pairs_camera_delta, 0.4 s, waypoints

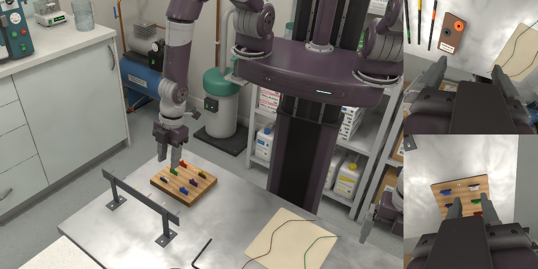R -98 76 1058, -10 87 49, -78 -37 50, 40. L 398 234 760, 0 81 59, -88 -28 38, 94. Base. Camera 781, 0 -81 -59

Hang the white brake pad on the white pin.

R: position x=-15 y=+48 z=+32 rotation rx=+1.1 ry=+0.7 rz=-1.1 | L: position x=+0 y=+0 z=+0 | base forward=+0 left=+0 turn_left=+0.0
